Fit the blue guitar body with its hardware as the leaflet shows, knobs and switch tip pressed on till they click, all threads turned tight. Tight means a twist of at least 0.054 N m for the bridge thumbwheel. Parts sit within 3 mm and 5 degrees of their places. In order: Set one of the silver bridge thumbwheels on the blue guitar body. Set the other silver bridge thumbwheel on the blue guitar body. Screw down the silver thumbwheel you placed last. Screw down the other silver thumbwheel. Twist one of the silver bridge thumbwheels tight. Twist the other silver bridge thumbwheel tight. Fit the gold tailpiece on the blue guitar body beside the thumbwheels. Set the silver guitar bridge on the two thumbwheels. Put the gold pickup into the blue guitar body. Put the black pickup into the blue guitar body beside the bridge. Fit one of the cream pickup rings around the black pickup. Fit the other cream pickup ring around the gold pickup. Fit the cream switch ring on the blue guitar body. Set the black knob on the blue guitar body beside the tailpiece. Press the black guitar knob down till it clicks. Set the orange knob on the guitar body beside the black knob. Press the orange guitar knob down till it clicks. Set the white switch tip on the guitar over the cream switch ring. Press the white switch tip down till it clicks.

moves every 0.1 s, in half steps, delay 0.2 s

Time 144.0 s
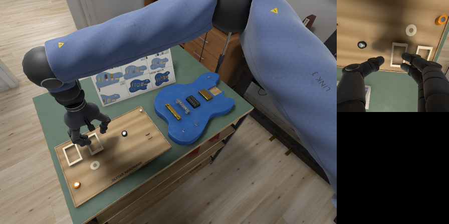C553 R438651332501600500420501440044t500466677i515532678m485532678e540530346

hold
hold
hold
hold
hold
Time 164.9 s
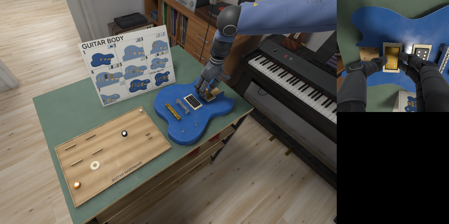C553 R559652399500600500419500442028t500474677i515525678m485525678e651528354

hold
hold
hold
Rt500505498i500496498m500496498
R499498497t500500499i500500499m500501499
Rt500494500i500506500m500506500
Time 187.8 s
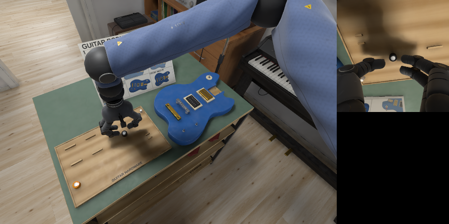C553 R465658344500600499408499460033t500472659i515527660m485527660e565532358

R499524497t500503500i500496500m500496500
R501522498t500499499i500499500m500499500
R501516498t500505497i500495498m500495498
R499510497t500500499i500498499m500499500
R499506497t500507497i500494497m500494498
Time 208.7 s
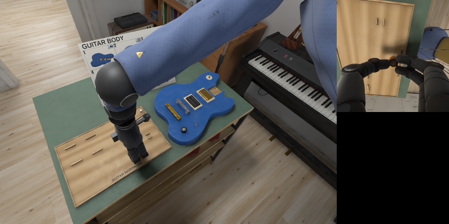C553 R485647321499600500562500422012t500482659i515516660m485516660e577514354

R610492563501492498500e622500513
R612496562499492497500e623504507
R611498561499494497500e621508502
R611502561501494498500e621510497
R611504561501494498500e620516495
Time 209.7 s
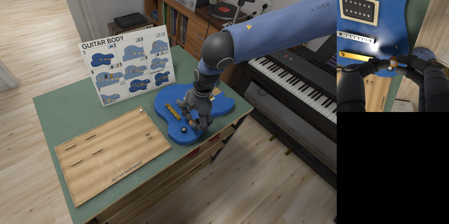C553 R539649352499600499571500429012t500482659i515516660m485516660e636517354

R509506504
R504502502503500499500
hold
hold
hold
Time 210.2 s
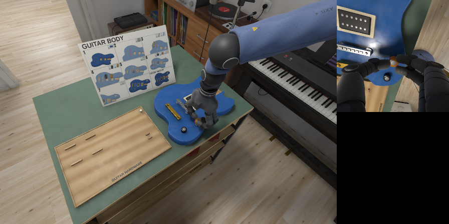C553 R544652356500600500571500430012t500482659i515516660m485516660e643520354

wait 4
R499500497
R499504497e506518505
R497508496e508532511
R499508497e510536511
R499508497e507526508
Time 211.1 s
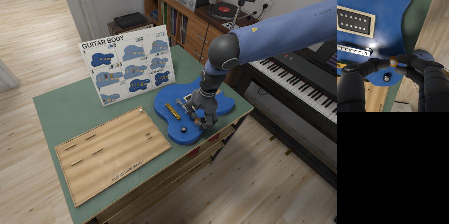C553 R544653355500600500571500430012t500482659i515516660m485516660e643522355

R499508497e502520505
R499496497e506504501
hold
hold
hold
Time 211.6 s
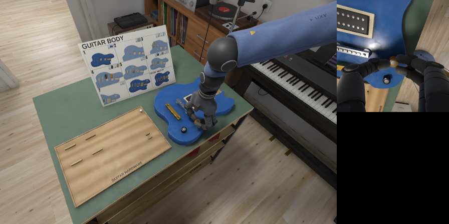C553 R544654356500600500571500430012t500482659i515516660m485516660e643525356

hold
hold
R499496497
R499494497
R499494497502500501500
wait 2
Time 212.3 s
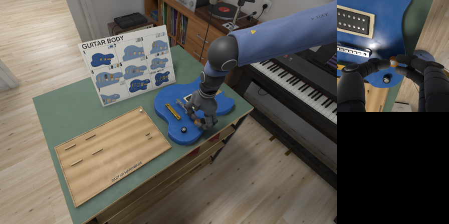C553 R544654356500600500571500430012t500482659i515516660m485516660e644525356

hold
R499502497
R499506497
R499506497
R499508497
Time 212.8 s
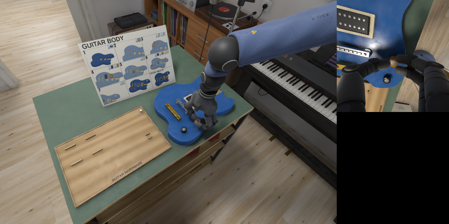C553 R544654356499600501571501430012t500482659i515516660m485516660e644525356

R499506497
R499504497
hold
hold
hold
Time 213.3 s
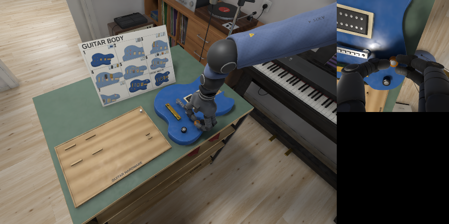C553 R544656355499600501571501430012t500482659i515516660m485516660e643526356

R499498497t500502499i500498499m500498499
R499500497t500499500i500499500m500499500
Rt500498500i500502500m500502500
Rt500497500i500503500m500503500
Rt500496500i500505500m500505500
hold
Rm500502500
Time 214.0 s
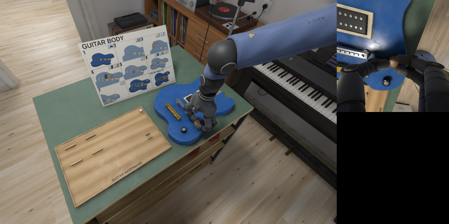C553 R544657355499600501571501430014t500480659i515517660m485517660e643527356

hold
R499496497
hold
R499496497
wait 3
R499488497
R500480496498500499500
R502480492
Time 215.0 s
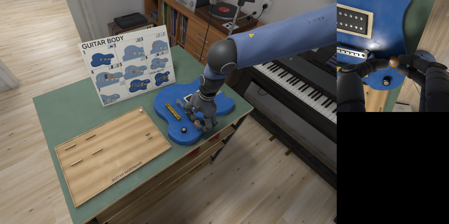C553 R544656355499600501571501430021t500477658i515521660m485521660e644526356

R507488490
R515496483
R519500478
R512502484
R504504491
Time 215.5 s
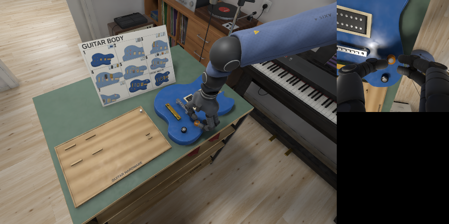C553 R547654353500600500571500430021t500477658i515521660m485521660e647526355

R500508496e497502501
R499508497
R499508497
R499510497
R499512497
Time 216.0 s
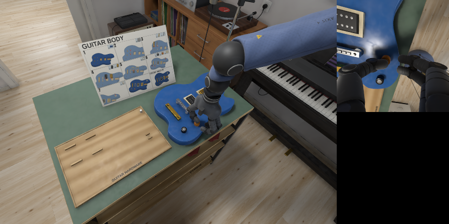C553 R548656352500600500571500430020t500478658i515521660m485521660e647526355

R502514496
R502512496t500499503
Rt500498504
Rt500498505
Rt500497506
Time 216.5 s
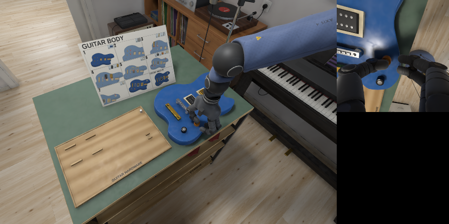C553 R547656352499600501571501430019t500479656i515521660m485521660e647527355

R503508495t500497506
R503498495t500497506
R502490496t500497506
R498486499t500497505
R491486505t500497503
R483490512t500499500
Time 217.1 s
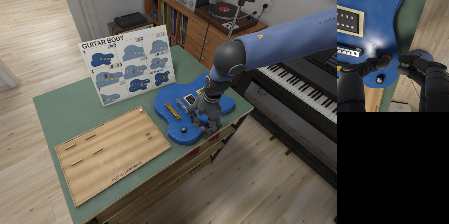C553 R548655352499600500571501430022t500477662i515521660m485521660e647526355

R480494515t500501497
R483500512t500502496
R493506506
R498510499
R499510497
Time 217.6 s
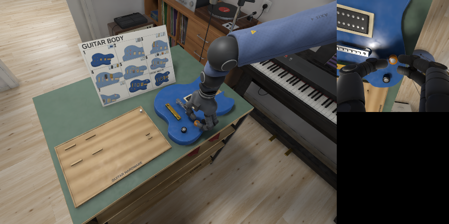C553 R544655355500600500571500430021t500477659i515521660m485521660e643526356

R499506497
R499502497
hold
hold
hold
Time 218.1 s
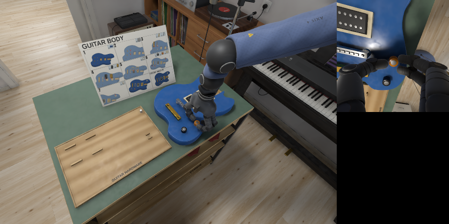C553 R544657355500600500571500430021t500477659i515521660m485521660e643527357

Rt500505500i500495500m500495500
hold
R499498497i500495500m500495500
Rt500500499i500499500m500495500
Rm500500499
Rt500501499i500498499m500499499
Ri500499499
